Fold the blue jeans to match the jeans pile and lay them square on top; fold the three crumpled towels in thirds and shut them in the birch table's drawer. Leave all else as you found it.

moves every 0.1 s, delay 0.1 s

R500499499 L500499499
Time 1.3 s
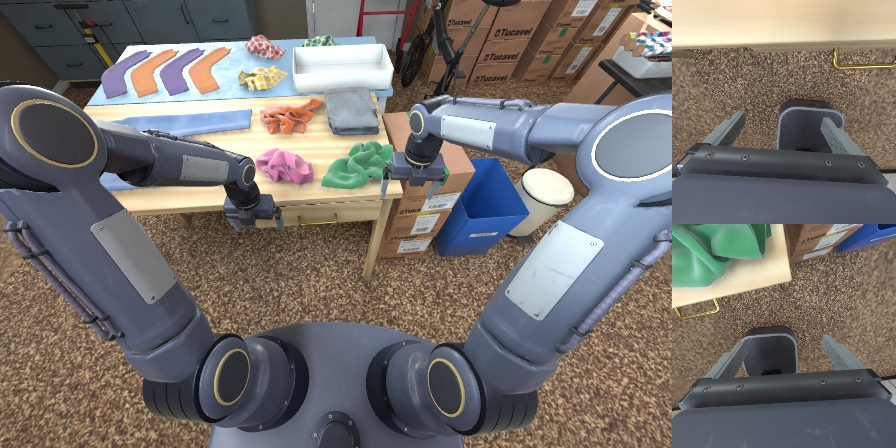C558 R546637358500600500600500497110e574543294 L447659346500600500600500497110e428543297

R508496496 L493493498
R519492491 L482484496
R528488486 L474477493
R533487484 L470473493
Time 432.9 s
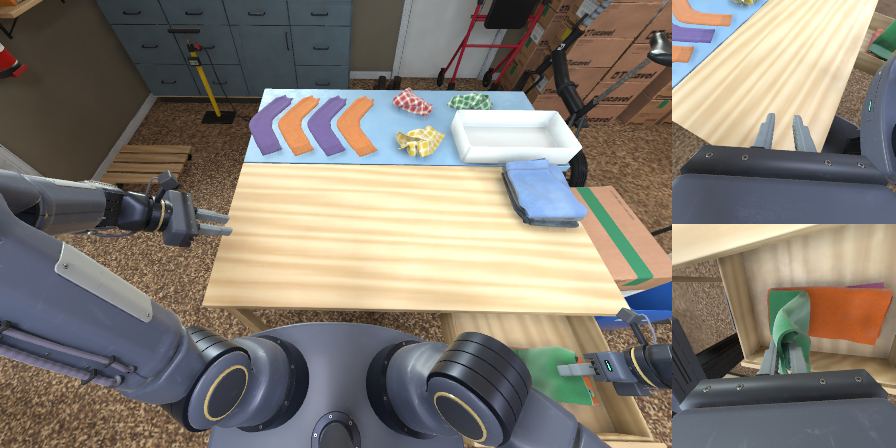C558 R627670260465594501594535497013e609596193 L438632332565571528539500408025e428533272

R518517499
R518517499
R517518499e508515506
R516517499499500498500
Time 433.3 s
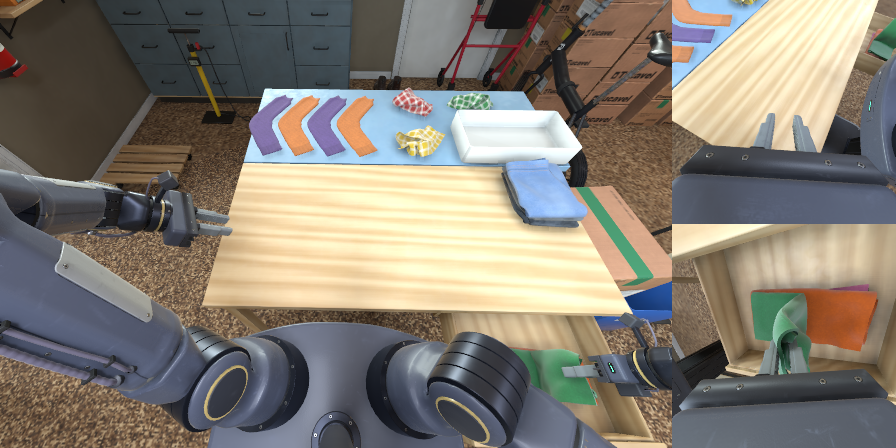C558 R635678260465594501594535497013e613601196 L438632332565571528539500408025e428533272

R516517500e507505507
R516517500500500498500e509500511
R516516499e508501510
R516515499e507508508
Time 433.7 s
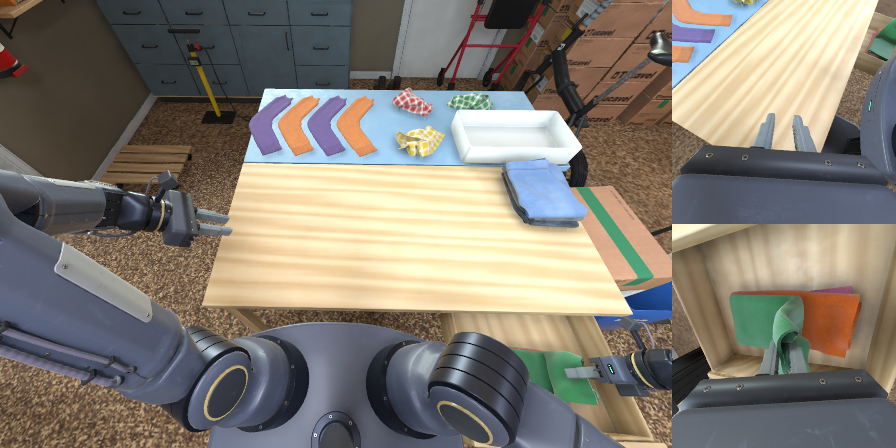C558 R642686259467594501594533497013e616605199 L438632332565571528539500408025e428532272

R515515499500500498500 Le502499502
R514515500e507504509
R514515499500500497500e507498510
R514514499500500496500
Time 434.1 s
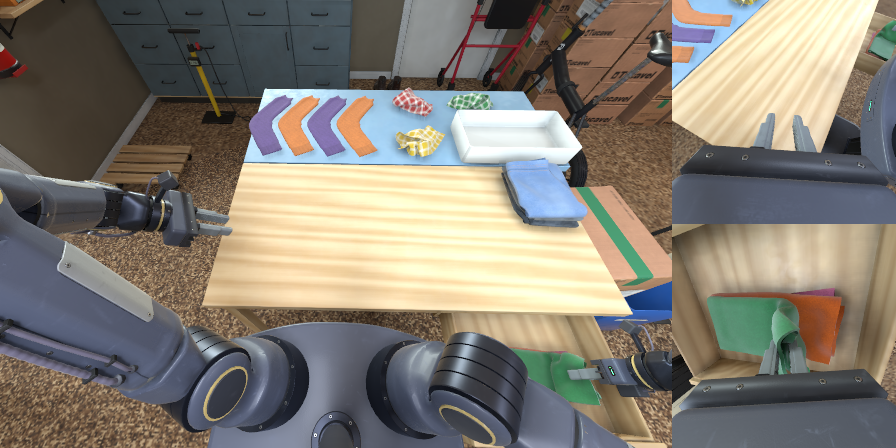C558 R649693259469595501595531497013e619608203 L438632332565571528539500408025e428533272

R514513499500500495500
R514513500500500495500
R512512500500500495500
R507507499
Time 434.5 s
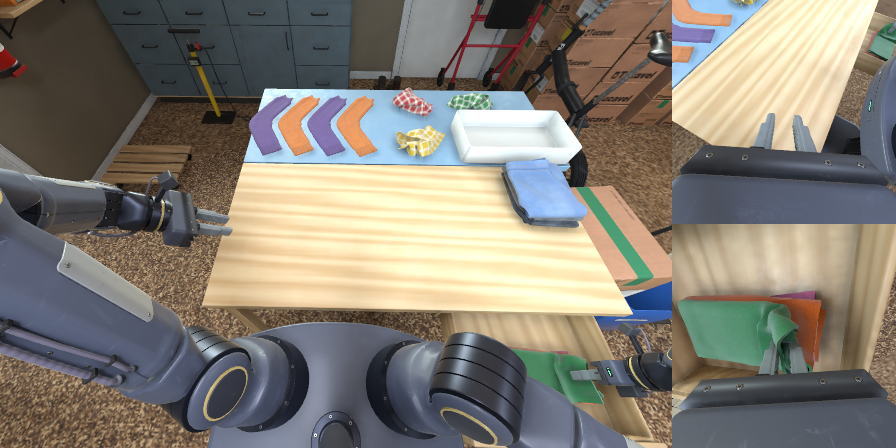C558 R655698259474597501597526497013e621610206 L438632332565571528539500408025e428533272

hold
hold
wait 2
R502499500
R505498500
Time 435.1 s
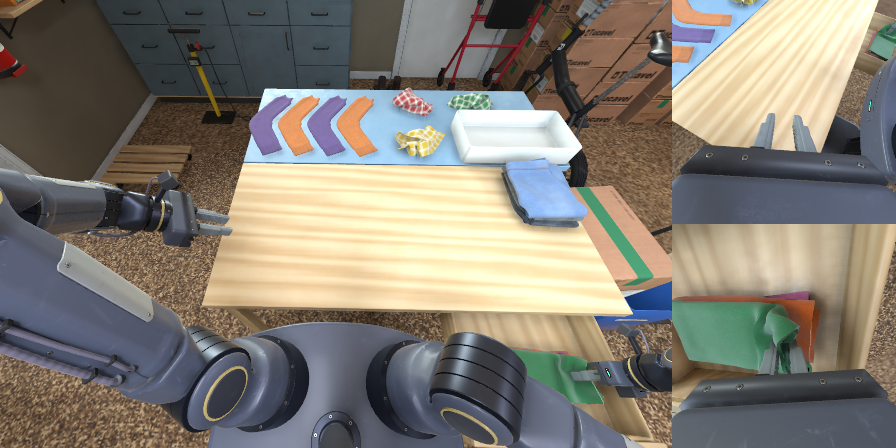C558 R657700259477597501597523497013e622611206 L438632332565571528539500408025e428533272

R506498500500501499500
R506498500
hold
R501499500
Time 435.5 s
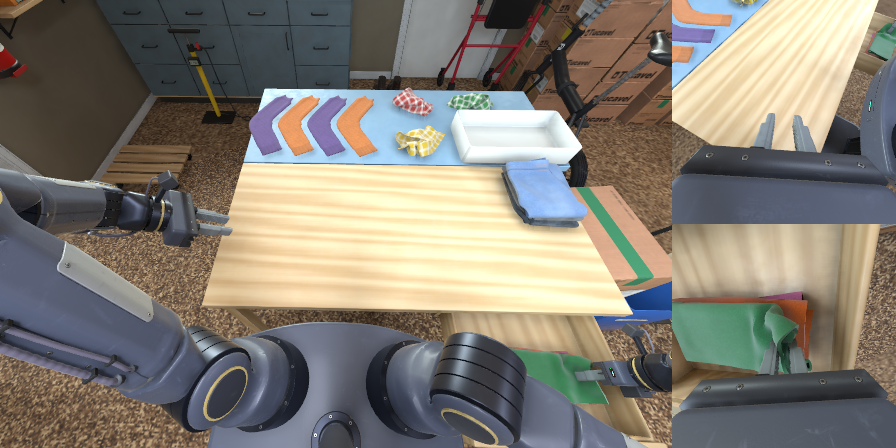C558 R659700259478597501597522496013e622611207 L438632332565571528539500408025e428533272

hold
hold
R499500500500500500507
R500500500500500500510
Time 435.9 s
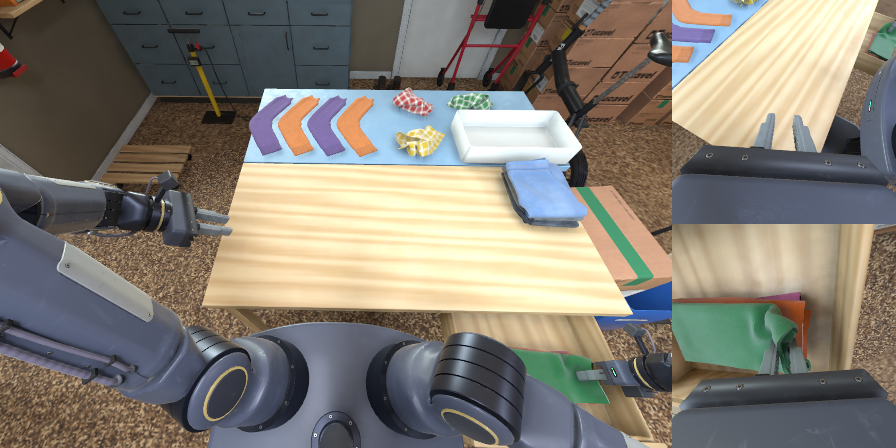C558 R660700259478597501597522496013e622611207 L438632332565571528539500408025e428533272

R501500499
R501500499500500500522
R501500500
R501500500500499500520
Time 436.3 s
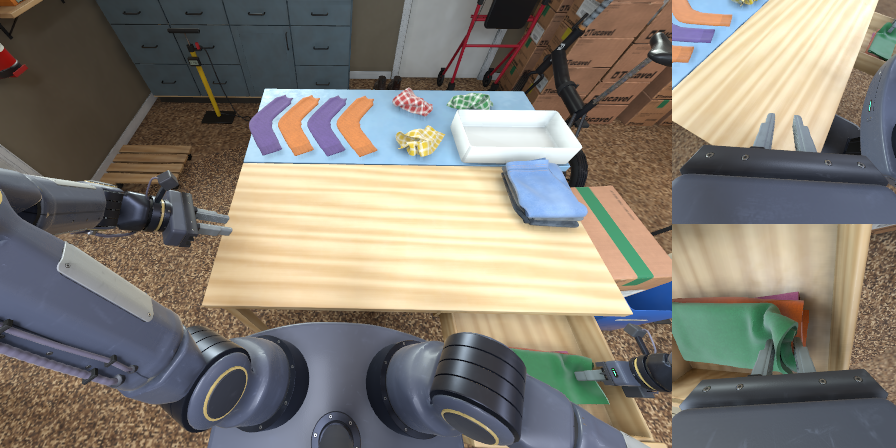C558 R660700259478597501597522496034e623611208 L438632332565571528539500408025e428533272

hold
R501499500
hold
hold
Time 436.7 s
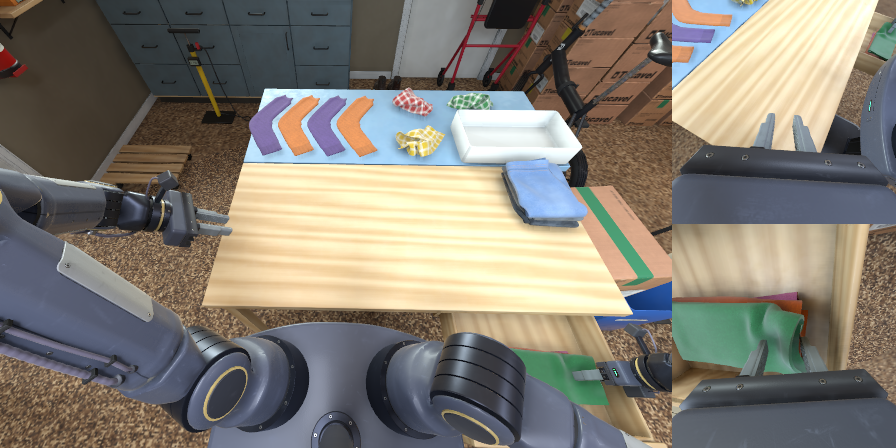C558 R661700259477597500597523497046e623611208 L438632332565571528539500408025e428533272

hold
R507500499501500498500
R515498499501501497500
R513492499500501497500
R507486499500500498500
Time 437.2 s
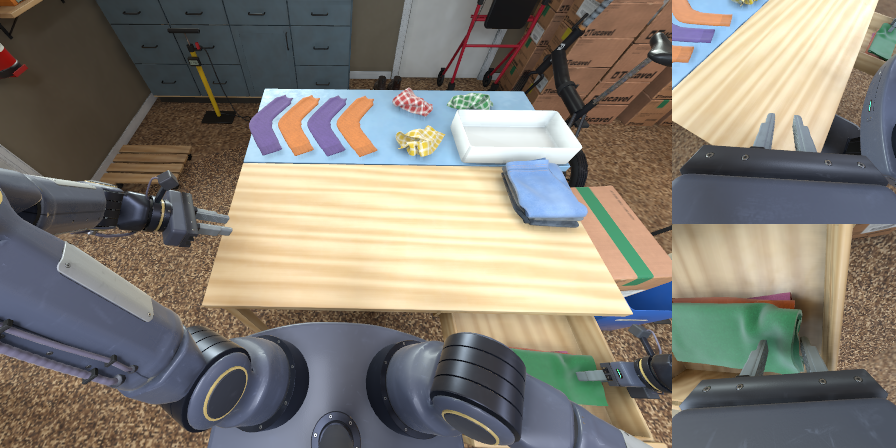C558 R664700259480598501598520497046e623612209 L438632332565571528539500408025e428533272

R503480498500500498500
R500475498500500498500
R498475497501501499500
R498475497502502499500
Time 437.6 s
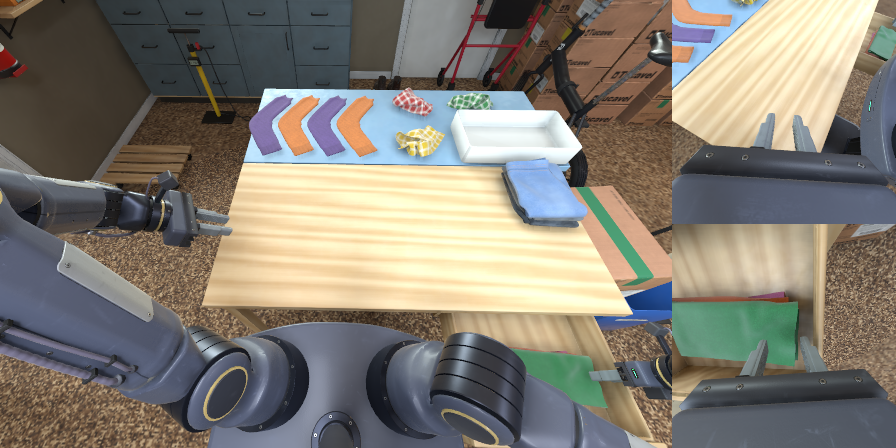C558 R666692258483598501598517496046e623606208 L438632332565571528539500408025e428533272

R496476496502503499500
R494476495502503499500
R492477495502502499500
R492478494502502499500
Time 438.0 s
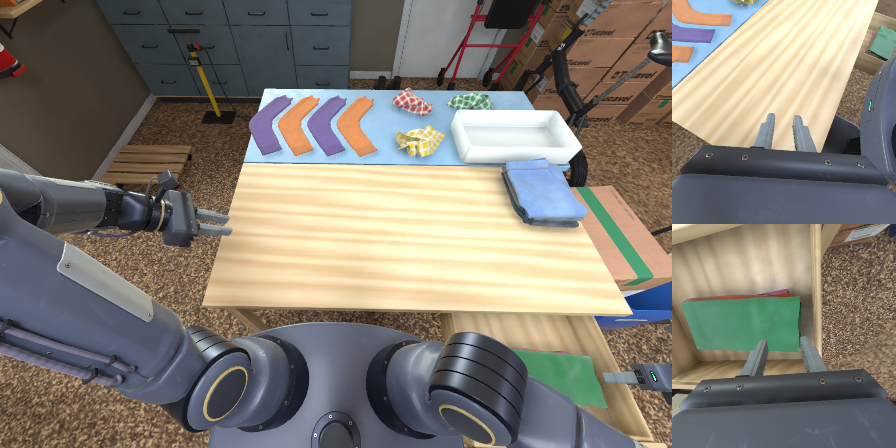C558 R665681256484599505598516493046e619599204 L438632332565571528539500408025e428533272

R491479493502503499500
R491481493502503500500
R491482494502502500500
R491484494
